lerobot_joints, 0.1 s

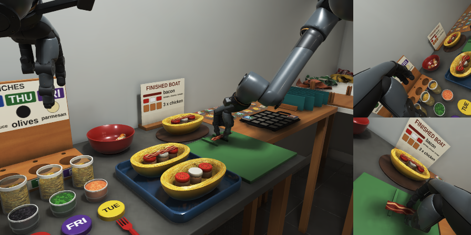R joints 51 58 -108 98 3 -53 127, 509 -238 46, 2 -1 -100, 95 -32 2, 6, tips 16 30 123, 25 61 125, 6 44 66, -13 41 59. L joints 68 112 -109 122 -4 4 86, 481 336 299, 15 -8 -98, -86 47 -17, 75, tips 17 -1 124, 28 -93 125, 6 -92 125, -13 -40 66. Torso joints 881. Base. Camera 16 506 392, 66 -68 -31, -72 -70 1
{"right_j1.pos": 50.9, "right_j2.pos": 58.2, "right_j3.pos": -107.9, "right_j4.pos": 98.2, "right_j5.pos": 2.9, "right_j6.pos": -52.7, "right_j7.pos": 126.6, "right_grip.pos": 6, "right_thumb_x.pos": 16.3, "right_thumb_y.pos": 29.7, "right_thumb_z.pos": 123.5, "right_index_x.pos": 24.7, "right_index_y.pos": 60.6, "right_index_z.pos": 125.3, "right_middle_x.pos": 5.6, "right_middle_y.pos": 43.8, "right_middle_z.pos": 66.3, "right_ring_x.pos": -13.3, "right_ring_y.pos": 40.9, "right_ring_z.pos": 59.0, "left_j1.pos": 67.6, "left_j2.pos": 111.8, "left_j3.pos": -108.7, "left_j4.pos": 122.5, "left_j5.pos": -4.4, "left_j6.pos": 4.2, "left_j7.pos": 86.0, "left_grip.pos": 78, "left_thumb_x.pos": 16.7, "left_thumb_y.pos": -0.8, "left_thumb_z.pos": 123.6, "left_index_x.pos": 27.8, "left_index_y.pos": -92.5, "left_index_z.pos": 124.7, "left_middle_x.pos": 5.6, "left_middle_y.pos": -92.5, "left_middle_z.pos": 124.7, "left_ring_x.pos": -13.1, "left_ring_y.pos": -40.1, "left_ring_z.pos": 66.5, "t1.pos": 880.9, "forward.pos": 0.0, "left.pos": 0.0, "turn_left.pos": 0.0}

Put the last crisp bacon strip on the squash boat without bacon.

{"right_j1.pos": 54.5, "right_j2.pos": 62.8, "right_j3.pos": -107.9, "right_j4.pos": 106.3, "right_j5.pos": 5.9, "right_j6.pos": -55.6, "right_j7.pos": 124.1, "right_grip.pos": 0, "right_thumb_x.pos": 17.5, "right_thumb_y.pos": 35.8, "right_thumb_z.pos": 122.2, "right_index_x.pos": 23.7, "right_index_y.pos": 54.4, "right_index_z.pos": 123.5, "right_middle_x.pos": 5.6, "right_middle_y.pos": 44.8, "right_middle_z.pos": 65.3, "right_ring_x.pos": -13.2, "right_ring_y.pos": 41.1, "right_ring_z.pos": 58.7, "left_j1.pos": 68.4, "left_j2.pos": 111.7, "left_j3.pos": -109.9, "left_j4.pos": 123.0, "left_j5.pos": -0.7, "left_j6.pos": 3.5, "left_j7.pos": 82.0, "left_grip.pos": 78, "left_thumb_x.pos": 16.8, "left_thumb_y.pos": -0.6, "left_thumb_z.pos": 123.7, "left_index_x.pos": 28.1, "left_index_y.pos": -92.6, "left_index_z.pos": 124.6, "left_middle_x.pos": 5.6, "left_middle_y.pos": -92.4, "left_middle_z.pos": 124.7, "left_ring_x.pos": -13.1, "left_ring_y.pos": -40.1, "left_ring_z.pos": 66.6, "t1.pos": 882.9, "forward.pos": 0.1, "left.pos": 0.0, "turn_left.pos": 0.0}
